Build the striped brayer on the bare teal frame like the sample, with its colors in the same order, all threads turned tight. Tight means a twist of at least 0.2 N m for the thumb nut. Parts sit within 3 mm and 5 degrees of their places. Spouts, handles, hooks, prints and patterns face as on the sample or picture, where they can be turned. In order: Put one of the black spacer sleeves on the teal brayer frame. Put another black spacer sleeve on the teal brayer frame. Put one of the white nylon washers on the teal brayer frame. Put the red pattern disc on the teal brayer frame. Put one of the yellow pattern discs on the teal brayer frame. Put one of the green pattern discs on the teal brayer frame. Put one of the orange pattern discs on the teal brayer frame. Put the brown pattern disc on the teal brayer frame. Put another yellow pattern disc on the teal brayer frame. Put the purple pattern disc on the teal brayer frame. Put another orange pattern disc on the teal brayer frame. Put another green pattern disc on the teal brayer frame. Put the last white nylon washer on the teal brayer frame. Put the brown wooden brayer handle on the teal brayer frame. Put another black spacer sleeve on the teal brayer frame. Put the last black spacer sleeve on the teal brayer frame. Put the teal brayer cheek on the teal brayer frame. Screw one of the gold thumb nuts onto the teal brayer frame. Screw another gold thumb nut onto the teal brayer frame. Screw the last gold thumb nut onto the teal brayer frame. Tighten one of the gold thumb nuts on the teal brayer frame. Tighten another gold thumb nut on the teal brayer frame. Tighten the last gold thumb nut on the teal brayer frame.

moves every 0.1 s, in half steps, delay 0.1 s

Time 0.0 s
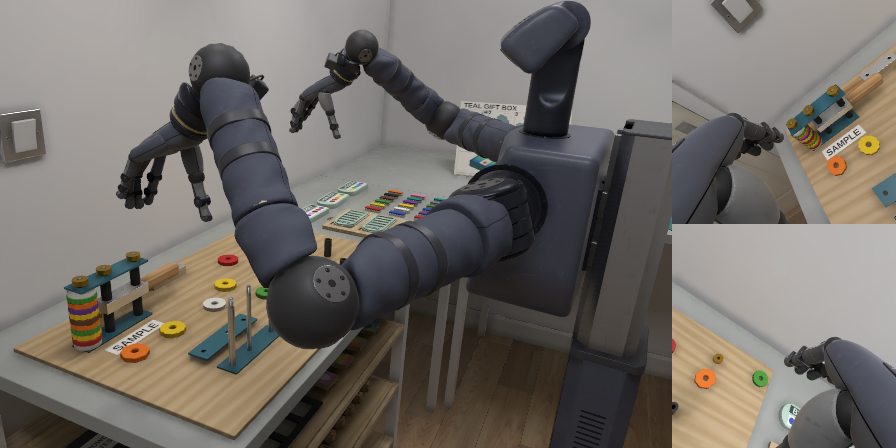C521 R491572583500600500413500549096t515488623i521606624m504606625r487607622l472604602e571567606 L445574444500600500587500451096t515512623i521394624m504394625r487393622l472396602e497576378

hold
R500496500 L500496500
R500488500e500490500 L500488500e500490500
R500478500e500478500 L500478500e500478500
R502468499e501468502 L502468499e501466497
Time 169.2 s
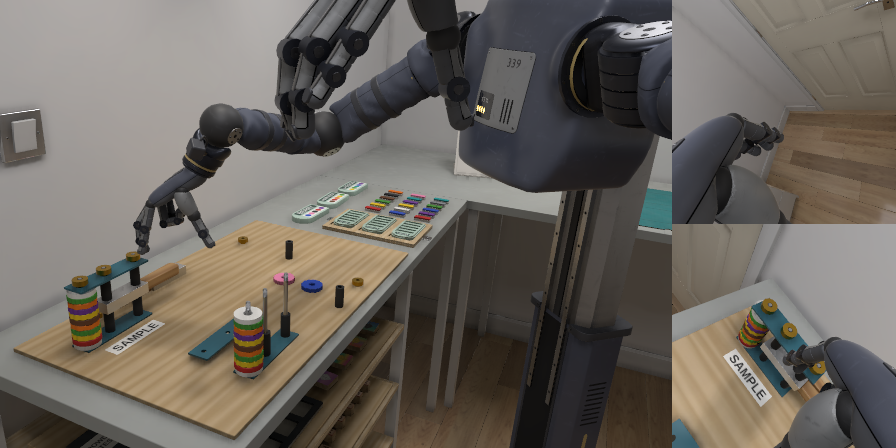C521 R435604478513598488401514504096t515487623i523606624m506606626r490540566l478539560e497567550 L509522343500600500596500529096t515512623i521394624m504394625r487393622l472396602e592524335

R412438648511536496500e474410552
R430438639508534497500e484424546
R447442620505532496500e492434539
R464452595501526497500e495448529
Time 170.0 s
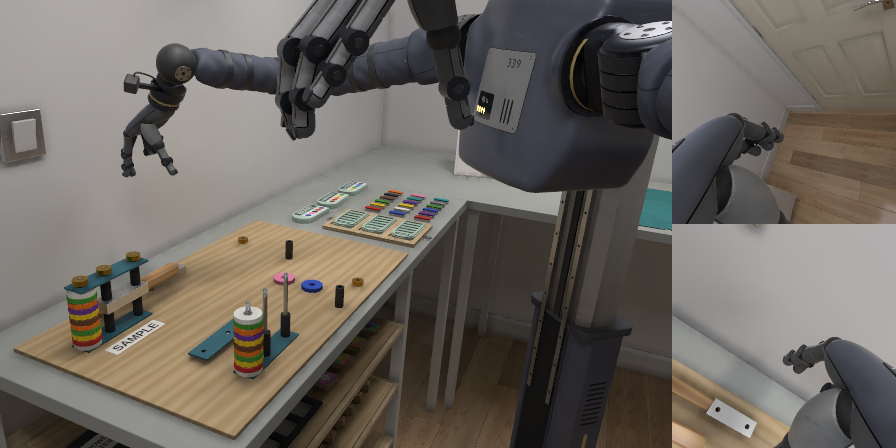C521 R410584526515598492412517544096t515487623i523606624m506606626r490540566l478539560e491540566 L509522343500600500596500529096t515512623i521394624m504394625r487393622l472396602e592524335

R501500497500500500500
hold
R500504500t500507501i500492501m500495499
R500518500t500514501i500485501m500488499
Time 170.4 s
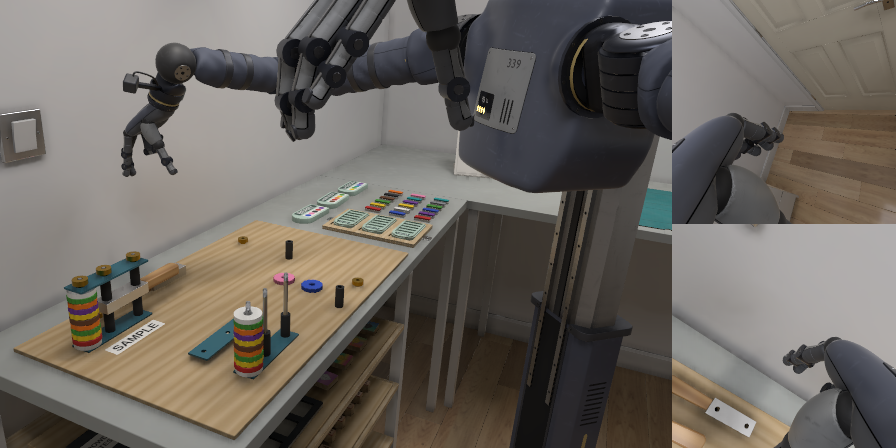C521 R411584525516598492412518545096t515487623i523606624m506606626r490540566l478539560e491540566 L509522343500600500596500529096t515512623i521394624m504394625r487393622l472396602e592524335

R500534500t500515501i500486500m500489499
R500552500i500489500m500487500
R500566500t500506501i500488500m500487501
R500584500t500500498i500487500m500487500
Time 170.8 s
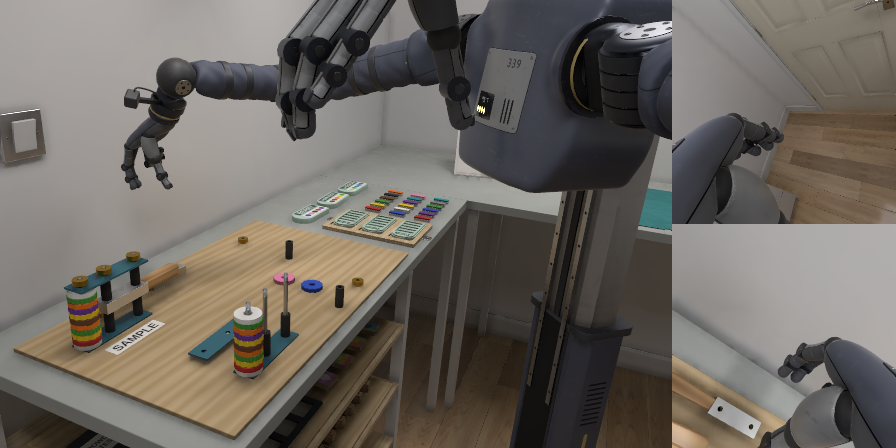C521 R411593525516598492412518545070t516505627i523587625m506591625r490540566l478539560e491543565 L509522343500600500596500529096t515512623i521394624m504394625r487393622l472396602e592524335

R500594500t499501498i500489500m500488500
R500600500t499508499i500495500m500495500e505532485
R500600500t500511500i500498500m500495500e505530483
R500596500t500511500
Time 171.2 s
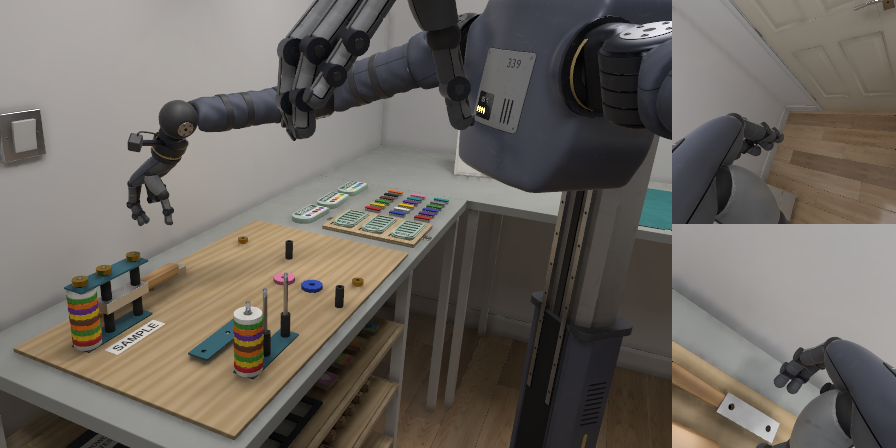C521 R410613526516598492412518545052t515509624i523575625m506578625r490540566l478539560e492550563 L509522343500600500596500529096t515512623i521394624m504394625r487393622l472396602e592524335

R502590499t500502500i500498500
R500574500t500505499i500496499m500495499r500500498l501501498
R500560500t500501500i500499500m500499500r500500499l501500500
R500544500t500507500i500498500m500498500l500500499
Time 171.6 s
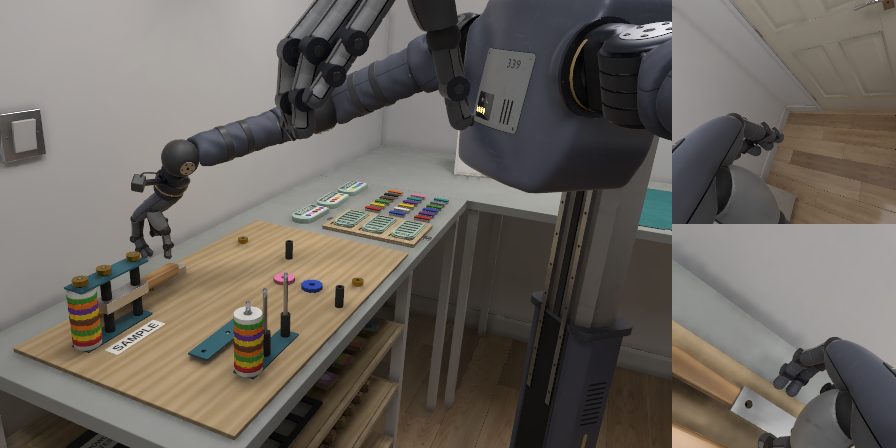C521 R410630525516598492412518544041t515517624i523572625m506573625r490540565l479539559e493557557 L509522343500600500596500529096t515512623i521394624m504394625r487393622l472396602e592524335

R500530500t500501501i500502501m500502501r500500501l500500501
R501514502
Rt500499500
hold
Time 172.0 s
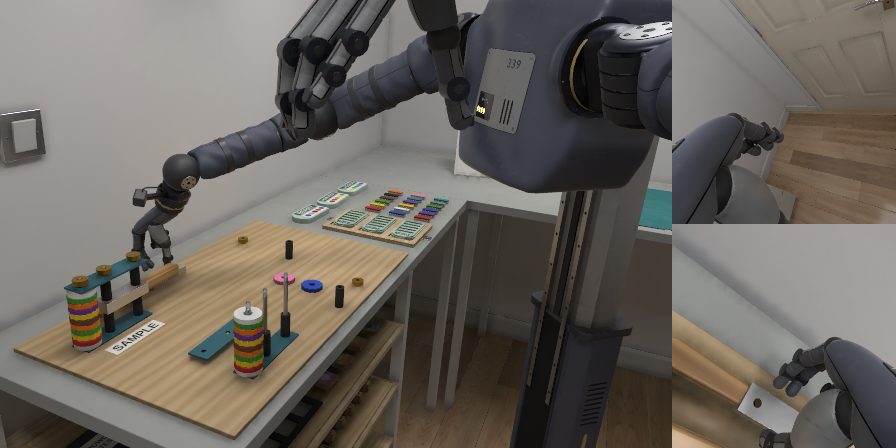C521 R410636525516598492412518545040t515519625i523574626m506574625r490540566l479539559e493560554 L509522343500600500596500529096t515512623i521394624m504394625r487393622l472396602e592524335

hold
R501512497
R501526497
R501532497
R500526500
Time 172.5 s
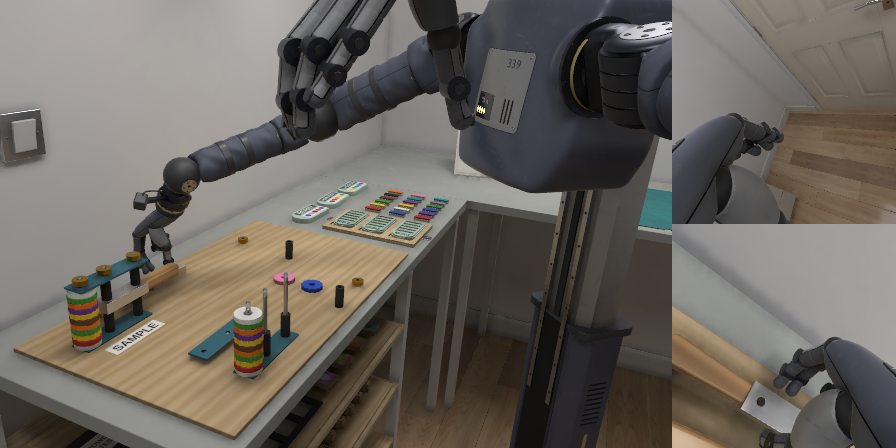C521 R411639525516598492412518545040t515519625i523574626m506575626r490540566l479539560e493561553 L509522343500600500596500529096t515512623i521394624m504394625r487393622l472396602e592524335

R500516500
hold
hold
hold
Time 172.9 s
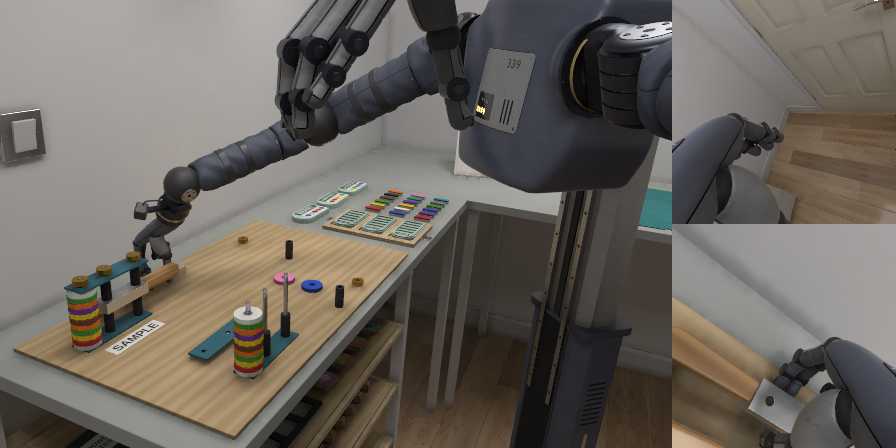C521 R411642525516598492412518545040t515519625i523574626m506575626r490540566l479539560e494562551 L509522343500600500596500529096t515512623i521394624m504394625r487393622l472396602e592524335

Rt500506500i500494500m500494500
R500502500
Rt500505500i500493500m500494500
Rt500505500i500499500m500494500
Rt500505499i500496499m500498499
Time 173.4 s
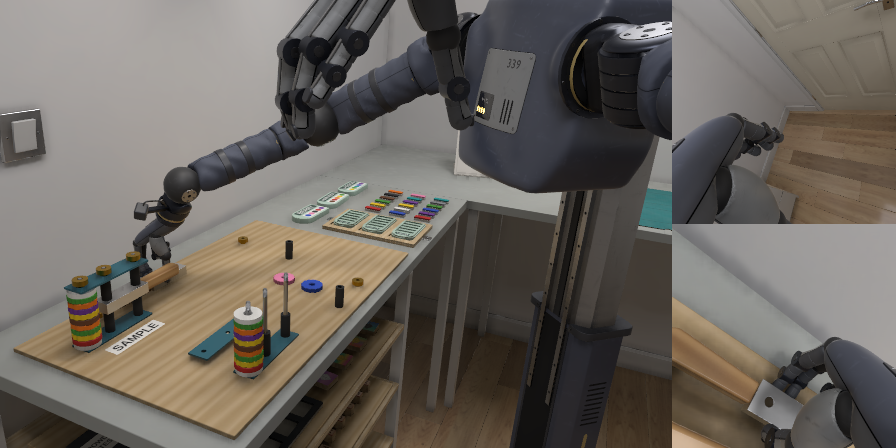C521 R411642525516598492412517545031t515524625i523569626m506570626r490540566l479539560e494562551 L509522343500600500596500529096t515512623i521394624m504394625r487393622l472396602e592524335

Rt501514497i500493498m500495498r500500498l500500498
Rt502521494i499489497m500491496r500500497
R498494501t502522493r500500497l501500497
R499476503t502523493i498488497m500489496r500500497
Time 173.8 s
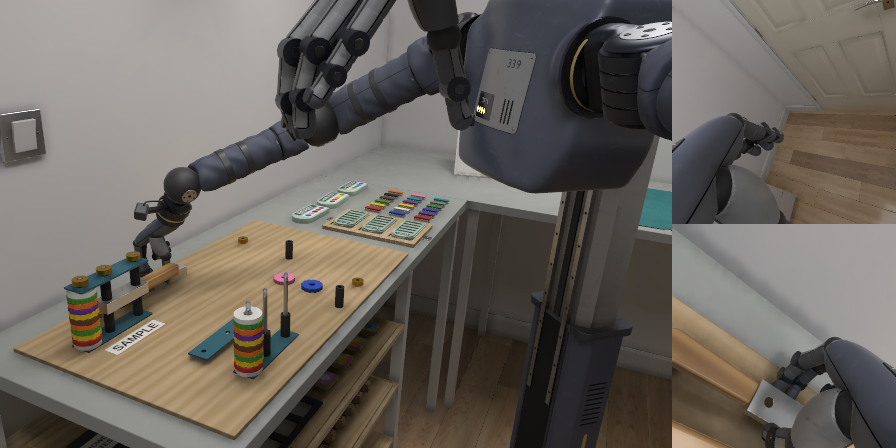C521 R411642525516598492412517545028t515525624i524568626m506568625r490540564l479539558e494562551 L509522343500600500596500529096t515512623i521394624m504394625r487393622l472396602e592524335

R500452500r500500497l501501498
R502428499500498500500t502521494r500500497l501500498e498468537
R503412497500496500500r500500497l500500498
R505408496500492500500
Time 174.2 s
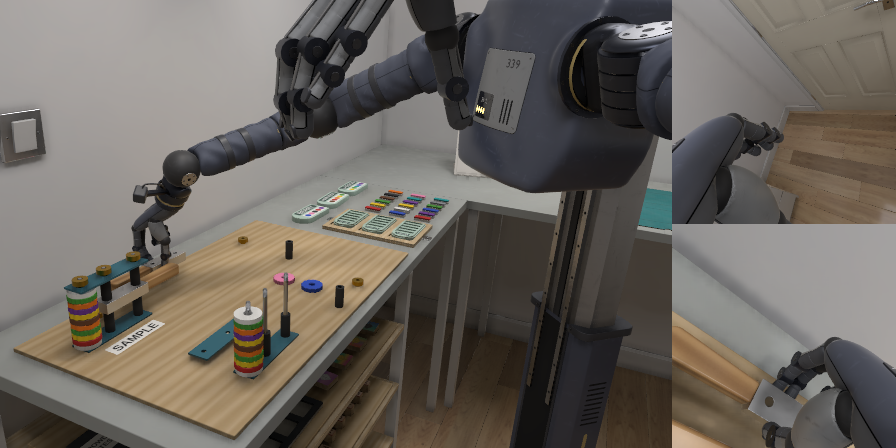C521 R411631525515599492412517544027t515526624i523568626m507568625r490540560l479540555e493559556 L508522343500600500596500529096t515512623i521394624m504394625r487393622l472396602e592524335

R508412493500488500500r500501497l500500498
R512422492500484500500
R515430488499482498500
R521436486499476498500r499501499l500501499
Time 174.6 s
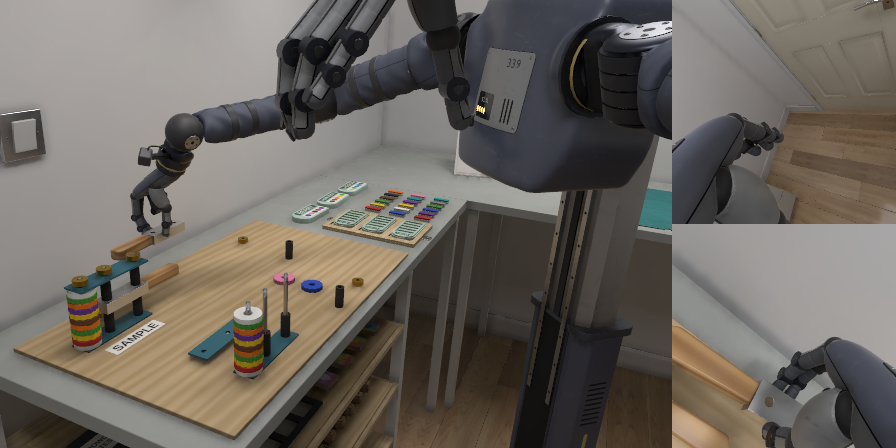C521 R413614524516599494408517535027t515526624i523568626m507568625r490541557l479540553e494552563 L509522343500600500596500529096t515512623i521394624m504394625r487393622l472396602e592524335

R526442483500470500500
R531454479500462500500e508476529
R533464474500456500500r500501499l500501499e510478528
R539476472499452498500
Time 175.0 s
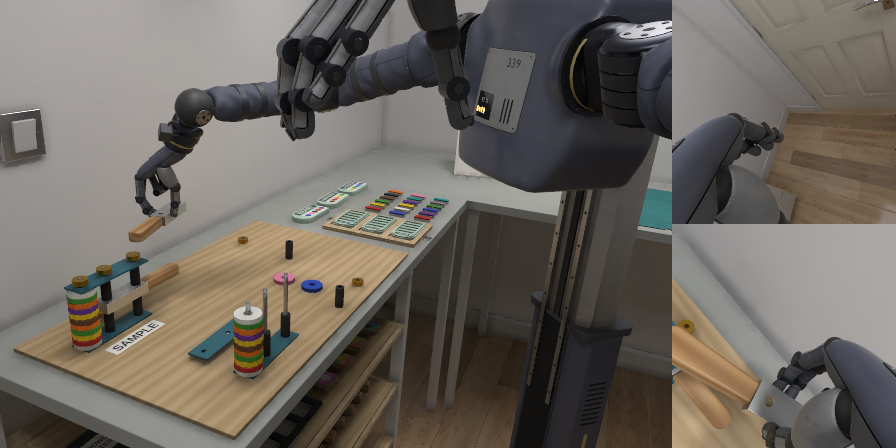C521 R418603520517599498402517512027t515526624i523568626m507568625r490541557l478541552e496547569 L509522343500600500596500529096t515512623i521394624m504394625r487393622l472396602e592524335

R542486468499448498500
R546494467500442500500
R548500466500440500500
R549502466500440500500
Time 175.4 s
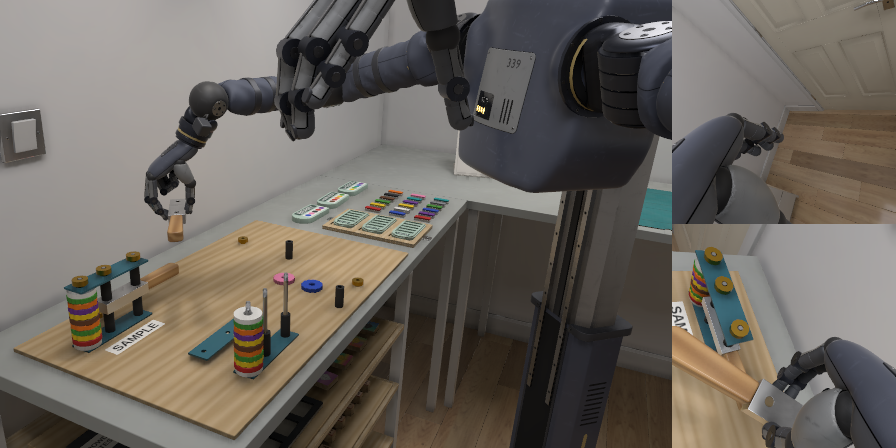C521 R427601513516599505405517473027t515526624i523568626m507568625r490542556l478541551e498545574 L509522343500600500596500529096t515512623i521394624m504394625r487393622l472396602e592524335

R549500464500440500500
R549500464499440498500
R549500464499440498500
R549502466500440500500
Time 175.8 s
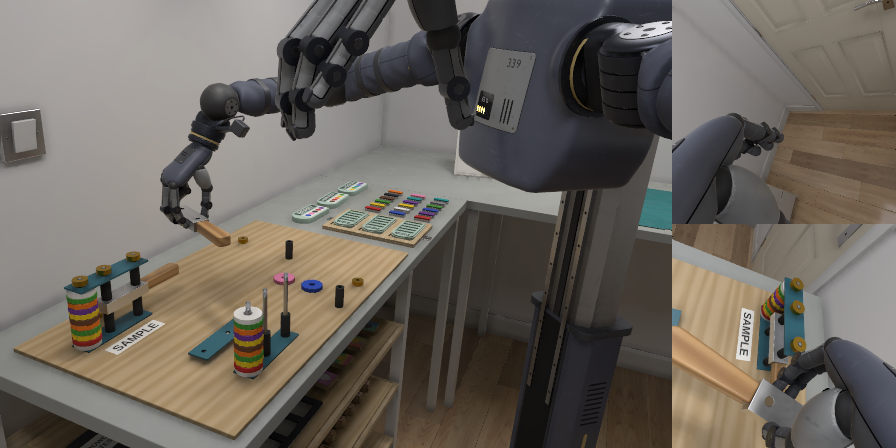C521 R437601505513598512426518435027t515526624i523568626m507568625r490542556l478541551e500545577 L509522343500600500596500529096t515512623i521394624m504394625r487393622l472396602e592524335

R549502466500438500500e497496499
R549500466500438500500
R548498466500440500500
R549500466499440498500
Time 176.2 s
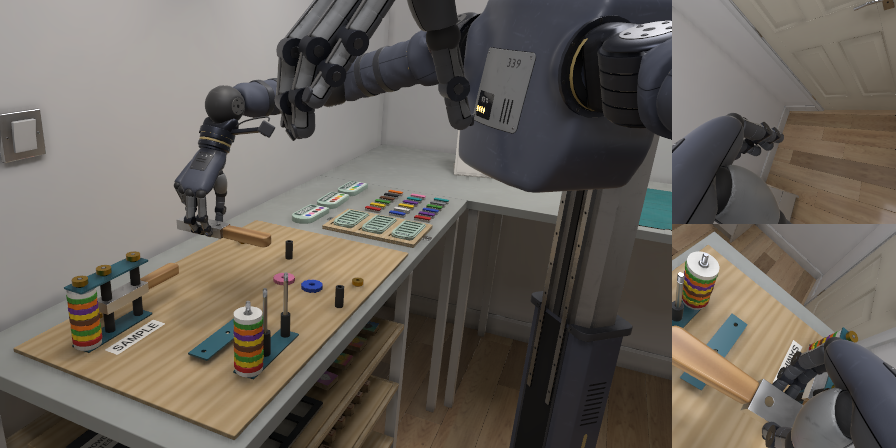C521 R447602498506598516462518409027t515526624i523568626m507568625r490542556l478541551e500545576 L509522343500600500596500529096t515512623i521394624m504394625r487393622l472396602e592524335

R549500466499440498500
R549500466500440500500
R549500466500440500500
R548500466500440500500
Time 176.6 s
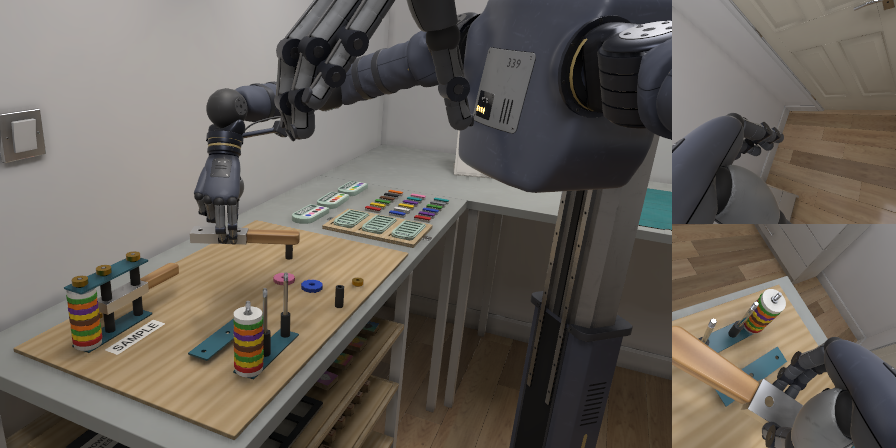C521 R458602491499598518505518402027t515526624i523568626m507568625r490542556l478541551e497547572 L509522343500600500596500529096t515512623i521394624m504394625r487393622l472396602e592524335

R548500466500440500500
R550502468500440500500
R550502468500438500500
R549500466500438500500e479504459
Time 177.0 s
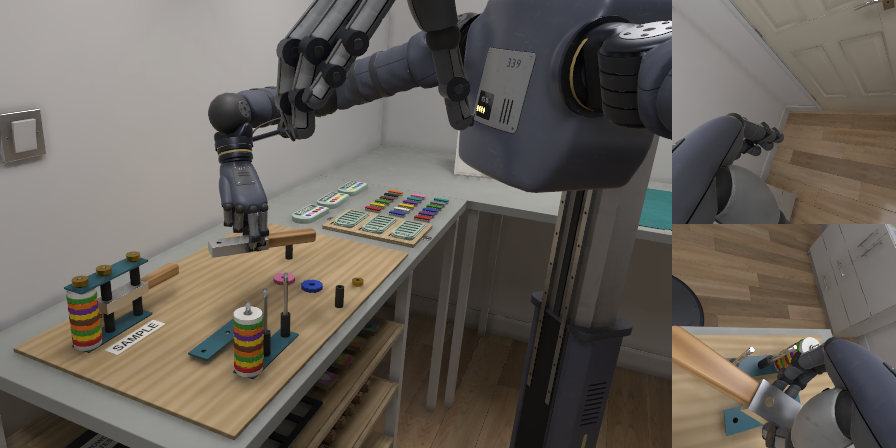C521 R468602483491598515547518413027t515526624i523568626m507568625r490542556l478541551e494549566 L509522343500600500596500529096t515512623i521394624m504394625r487393622l472396602e592524335

R548500466500440500500e478502457
R546500469500444500500e481504458
R543502472500448500500e485508458
R534502477500458500500e489508463
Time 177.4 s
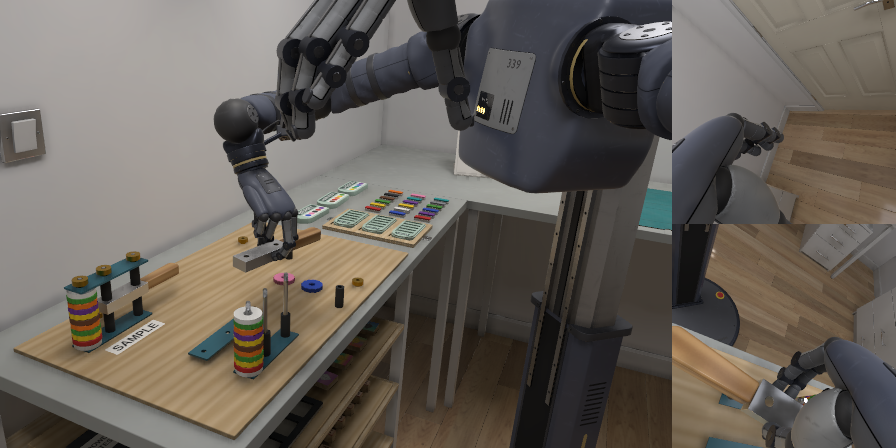C521 R477603476485598510579518441027t515526624i523568626m507568625r490542556l478541551e490550557 L509522343500600500596500529096t515512623i521394624m504394625r487393622l472396602e592524335

R526508484501470497500e492504471
R516516490501482497500
R507520495500492500500
R503516501
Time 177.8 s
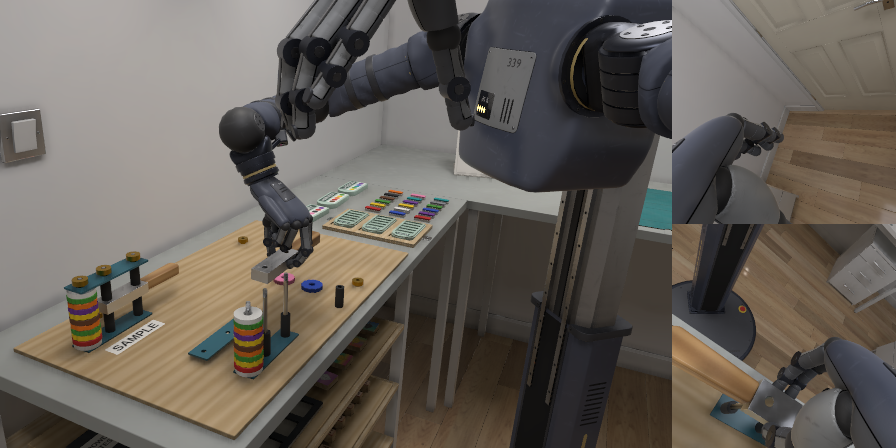C521 R482605473484598508589517458027t515526624i523568626m507568625r490542556l478541551e488552551 L509522343500600500596500529096t515512623i521394624m504394625r487393622l472396602e592524335

hold
hold
hold
hold
R500500500497500499500
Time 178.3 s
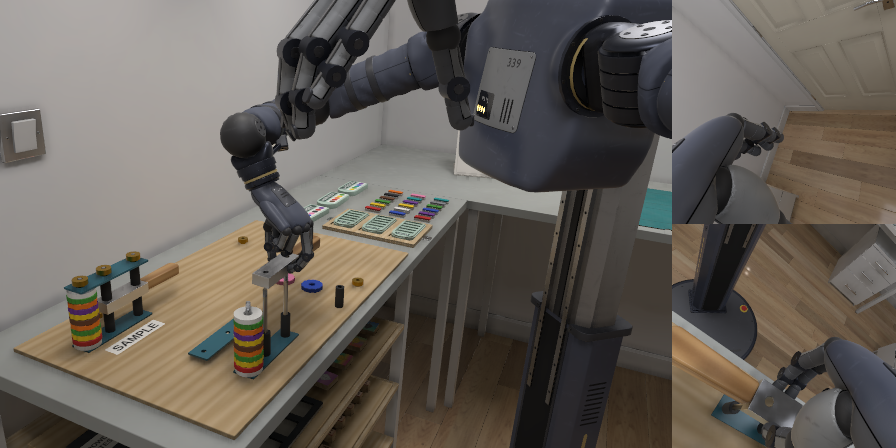C521 R482607473484598508589518458027t515526624i523568626m507568625r490542556l478541551e488552551 L509522343500600500596500529096t515512623i521394624m504394625r487393622l472396602e592524335

R498504501
R496506501497500499500
R498508501497498499500
R500508500
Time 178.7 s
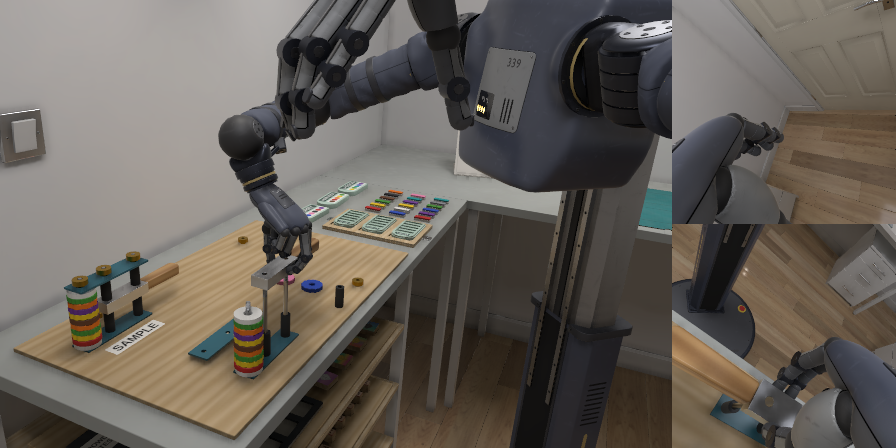C521 R481608473485599506589516458027t515526624i523568626m507568625r490542556l478541551e489553551 L509522343500600500596500529096t515512623i521394624m504394625r487393622l472396602e592524335

R502508499
R500508500
R501510502
R501510502
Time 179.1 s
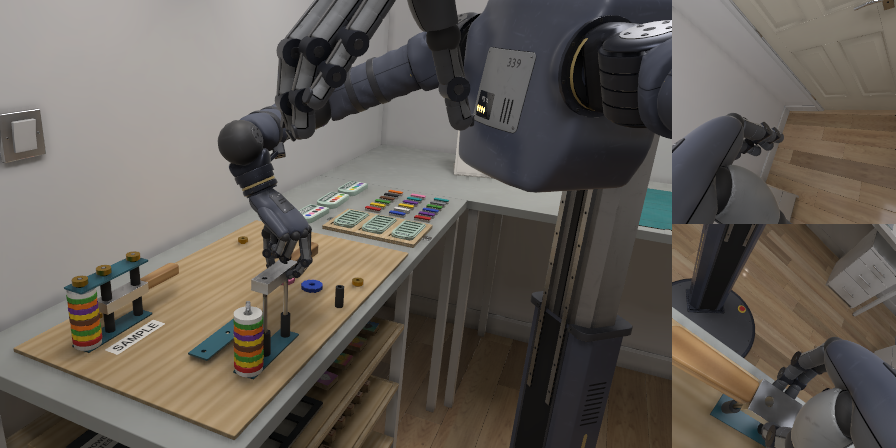C521 R481610473485599505590516459027t515526624i523568626m507568625r490542556l478541551e489554551 L509522343500600500596500529096t515512623i521394624m504394625r487393622l472396602e592524335

R500510500
hold
hold
hold
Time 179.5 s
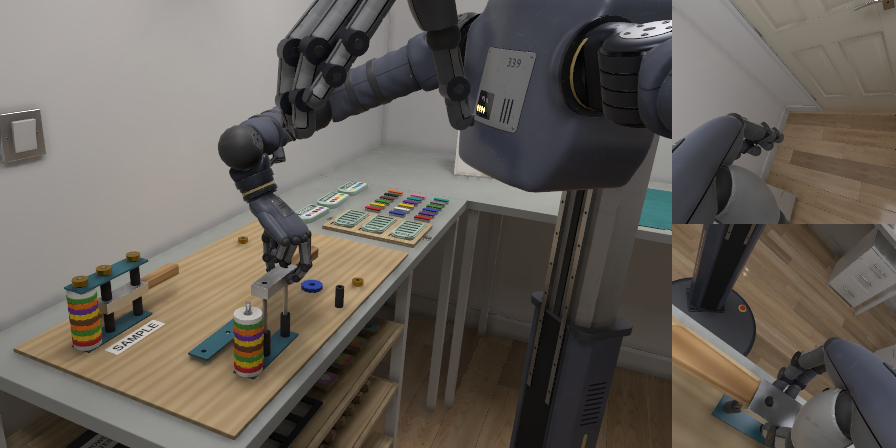C521 R481612473485599505590516459027t515526624i523568626m507568625r490542556l478541551e489555551 L509522343500600500596500529096t515512623i521394624m504394625r487393622l472396602e592524335

R501510502
R501522502
R502534499
R500542500t503522493i499488497m499490497r500501500
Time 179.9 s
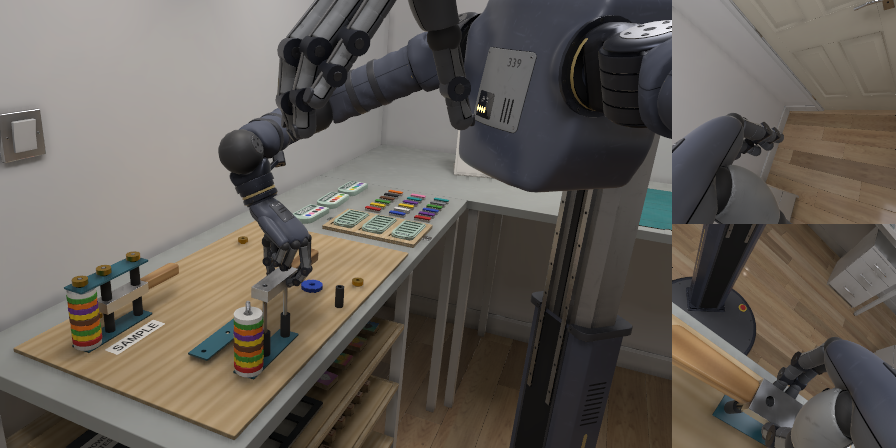C521 R482614473485599505590516459027t515526624i523567626m507567625r490542556l478541551e490556551 L509522343500600500596500529096t515512623i521394624m504394625r487393622l472396602e592524335

R499550503
R498544501
R500542500
R500538500
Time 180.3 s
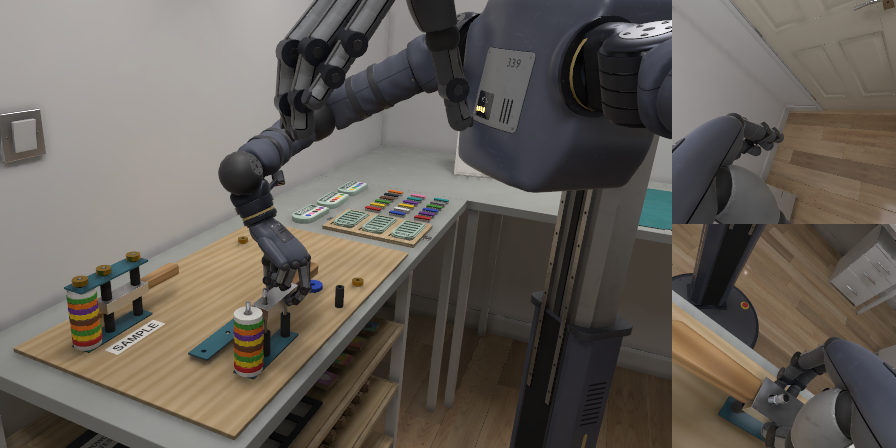C521 R481624473486599505590515459027t516526624i524567626m506568625r490543556l478541551e491559549 L508522343500600500596500529096t515512623i521394624m504394625r487393622l472396602e592524335

R501530502
R500522500
R500512500
hold
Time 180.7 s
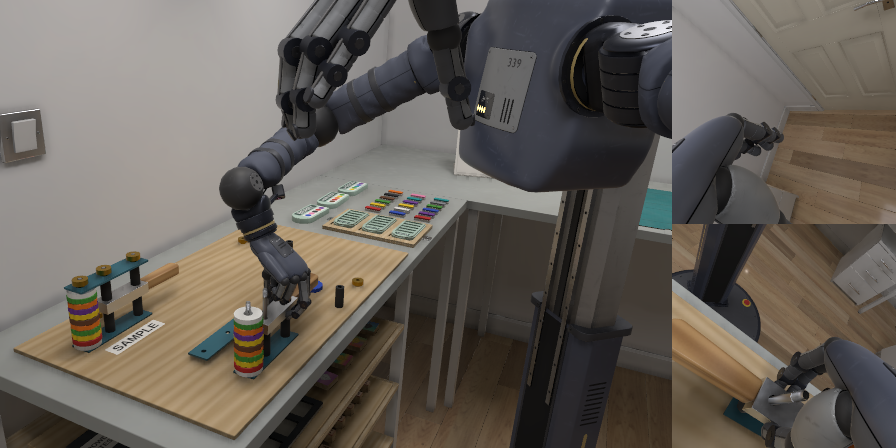C521 R482630473486599505590515459027t516526624i524567626m506567625r490543556l478541551e493562548 L509522343500600500596500529096t515512623i521394624m504394625r487393622l472396602e592524335

hold
Rt501511498i500494499m500495499
Rt501500500i500499500m500499500
Rt500499500i500502500m500501500
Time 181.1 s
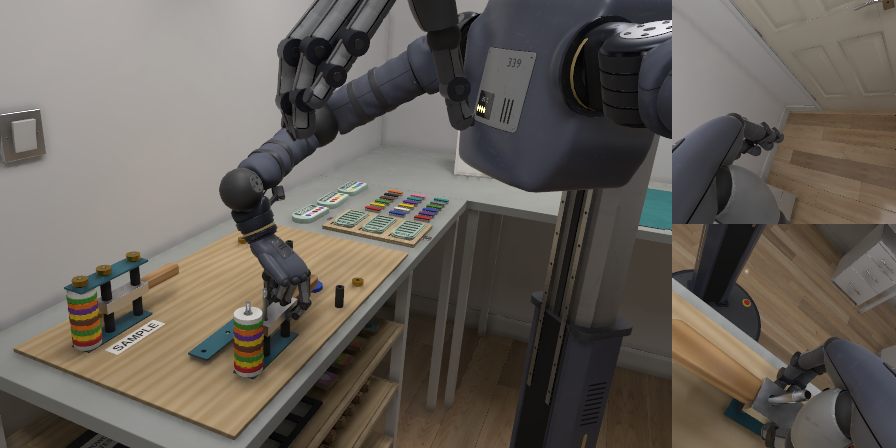C521 R482630473486599505590515459028t516525625i524568626m506568625r490543556l478541551e493562548 L509522343500600500596500529096t515512623i521394624m504394625r487393622l472396602e592524335

Rt500498500i500503500m500503500
Rt500497500i500504500m500504500
Rt500496500i500505500m500505500r500499502l500499501
R500500500m500503500r500498504l501497503
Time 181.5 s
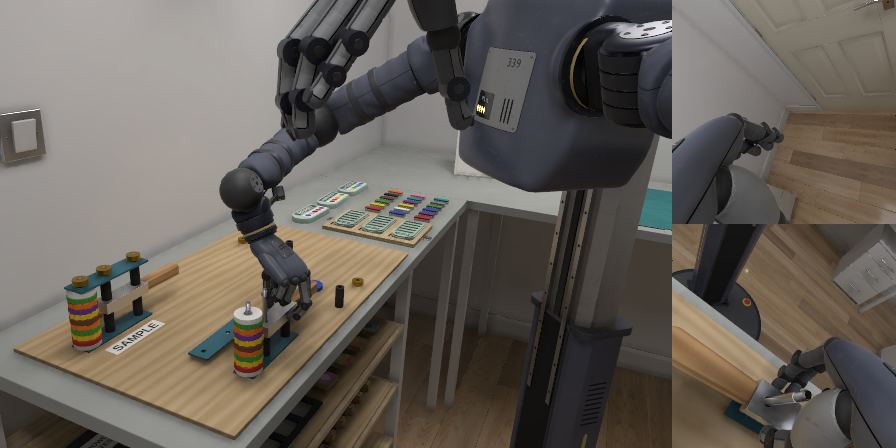C521 R481630473485599505590516459035t516522625i524572626m506572626r490543556l478541551e493562548 L509522343500600500596500529096t515512623i521394624m504394625r487393622l472396602e592524335

Rt499499500r500499503l501498505
Ri500500499r500499506l501499503
Rl500500502
Rr500499505l500500502
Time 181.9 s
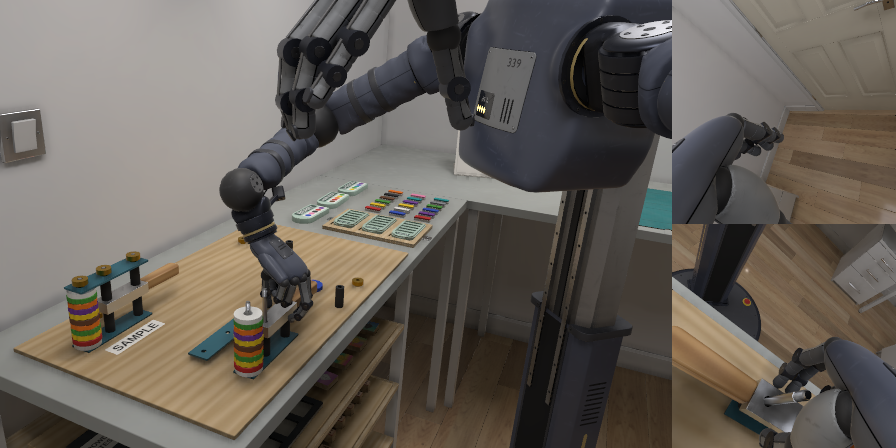C521 R481630473485599505590516459039t515520625i524574625m506574626r490541562l479539556e493562548 L509522343500600500596500529096t515512623i521394624m504394625r487393622l472396602e592524335

Rr500500502
Rr500500502l501500502
hold
R500492500l500500502
R500476500
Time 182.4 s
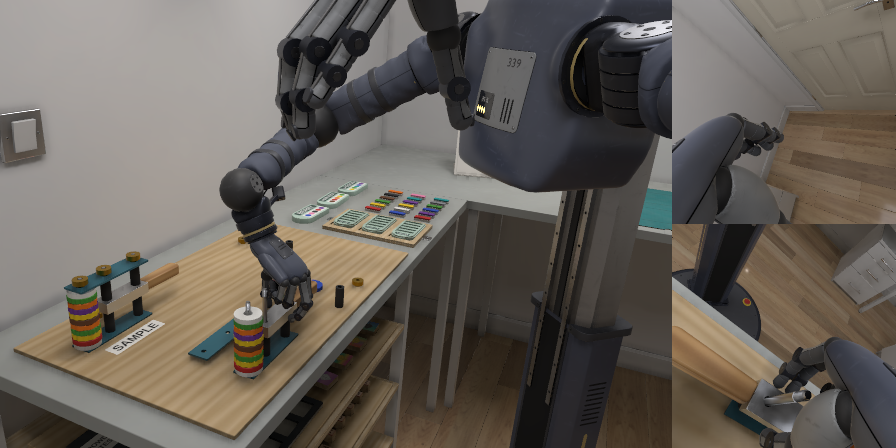C521 R482630473485599505590516459039t515520625i524574625m506574626r490540566l479539558e493562548 L509522343500600500596500529096t515512623i521394624m504394625r487393622l472396602e592524335

R500454500
R500436500e486470514
R500428500
R501430502
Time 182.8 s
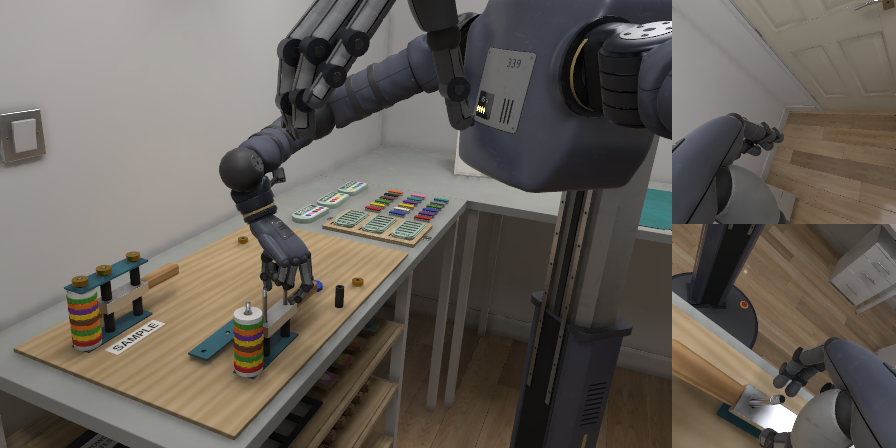C521 R481619473485599505590516459039t515520625i524574625m506574626r490540566l478539559e491559550 L509522343500600500596500529096t515512623i521394624m504394625r487393622l472396602e592524335

R500442500
R500458500
R500474500
hold
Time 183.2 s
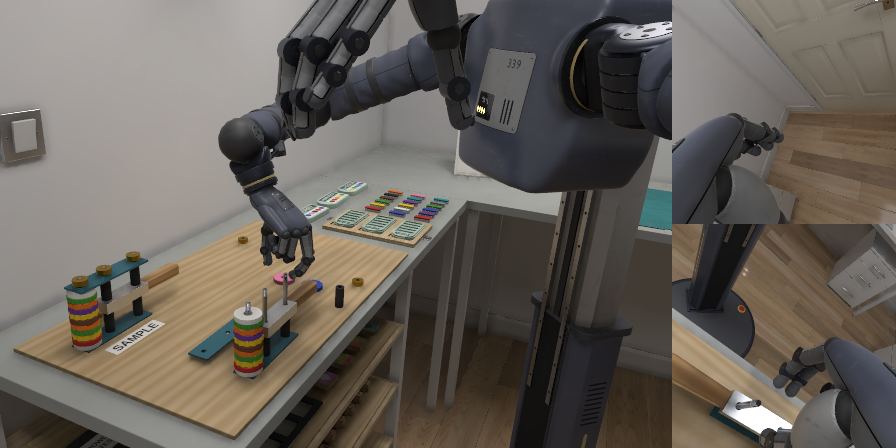C521 R481608473485599505590516459039t515520625i524574625m506574626r490540566l478539559e489554551 L509522343500600500596500529096t515512623i521394624m504394625r487393622l472396602e592524335

R500498500
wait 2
Rt500499500i499502501m500499499
Rt500492501i498509502m499491495
Rt500481501i496520502m499475477
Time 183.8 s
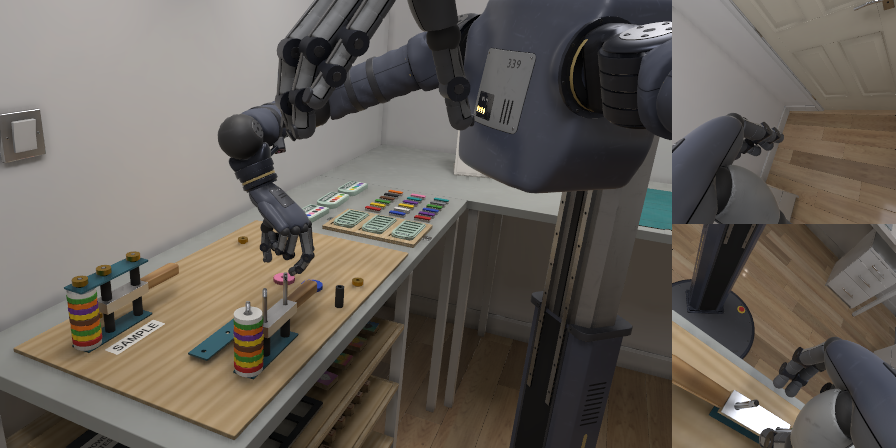C521 R481608473485599505590516459039t515520625i524575625m506573625r490540566l478539559e489553551 L509522343500600500596500529096t515512623i521394624m504394625r487393622l472396602e592524335

Rt500473499i495525499m499474462
Rt500476497i494520496m499483460
Ri495512496m500494477
hold
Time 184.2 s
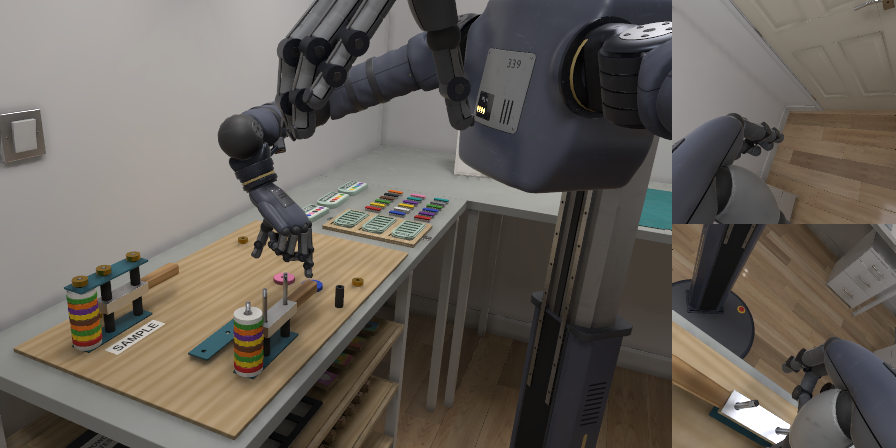C521 R481608473485599505590516459065t515493625i519601626m505545587r490540566l478539559e489553551 L509522343500600500596500529096t515512623i521394624m504394625r487393622l472396602e592524335

Ri498504499m501499495
hold
Rt500503501i499499500
R503500503499504498500t500514501i500489501m500500499
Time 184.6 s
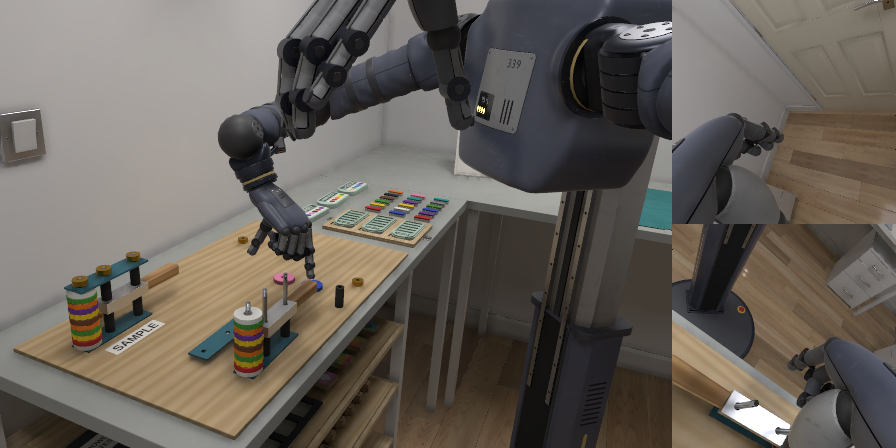C521 R481608473485599505590516459071t515488623i515604624m506543576r490540566l478539559e489553551 L509522343500600500596500529096t515512623i521394624m504394625r487393622l472396602e592524335

R505502507501510497500t500516501i500484501
R508506512502516495500t500512500i500487500
R510508516504520492500t500511500i500488500
R514508521504526492500t500513500i500487500
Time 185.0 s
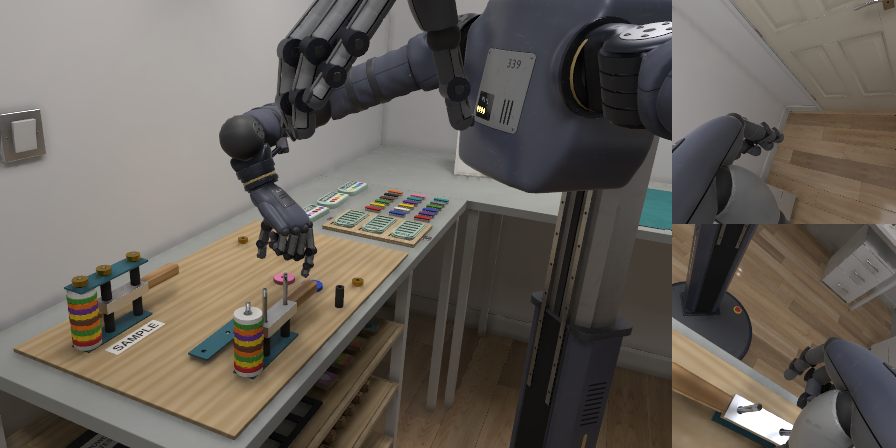C521 R483608474488599507587514453048t515503624i515589625m506543575r490540566l478539559e490554553 L509522343500600500596500529096t515512623i521394624m504394625r487393622l472396602e592524335

R515510524505530490500t500513500i500488500
R517512526505532490500t500511500i500488500
R517512526507534489500t500509500i500495500
R518512528506536487500t500507500i500495500
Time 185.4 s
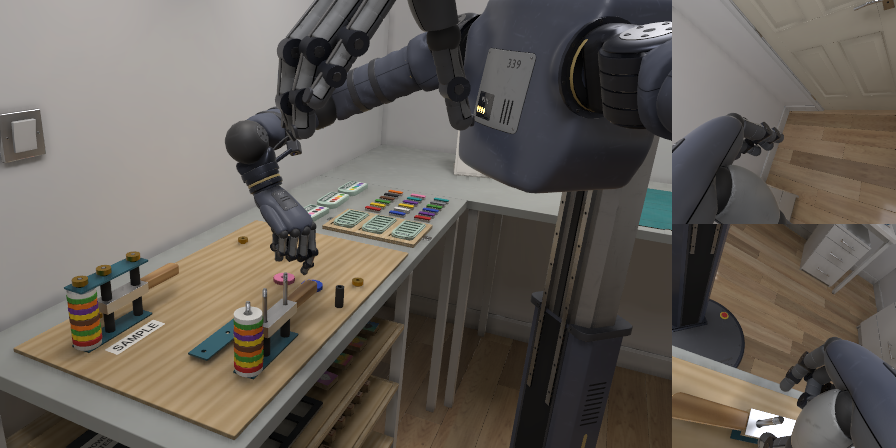C521 R486610478495599511578511439028t515516624i515575625m506543575r490540566l478539559e493555559 L509522343500600500596500529096t515512623i521394624m504394625r487393622l472396602e592524335

R517512526504536488500t501503499i501494499m500500499r500500499
R518512528504534488500t501502500i500498500m500501500r500499500
R518512528504534488500t500506499i500494499m500500499r500500499
R516512528502534489500t501513497i501488497m500500497r500500497l501501498e525490542
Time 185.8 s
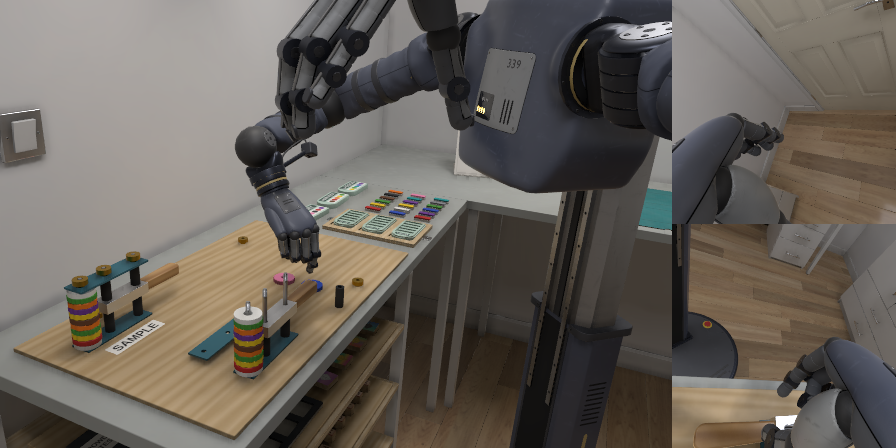C521 R490613485509598515558507419017t515524624i516568625m506543574r490540566l478539559e498555567 L509522343500600500596500529096t515512623i521394624m504394625r487393622l472396602e592524335

R518512528502534489500t500499500i500502500m500500501r500500501l501500500
R519512529502534487500i499506501r500500501
R518514528500534487500m500500502
R516514528500536487500
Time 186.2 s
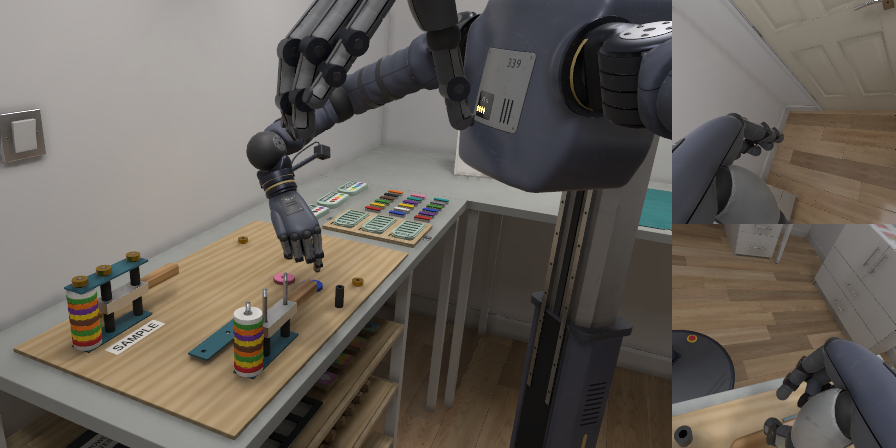C521 R495615491522597513536505407013t515527624i516567625m506543574r490540566l479539559e504554576 L509522343500600500596500529096t515512623i521394624m504394625r487393622l472396602e592524335

R517512530500536487500
R517512530498534488500
R518512528498534488500
R519512529498534488500
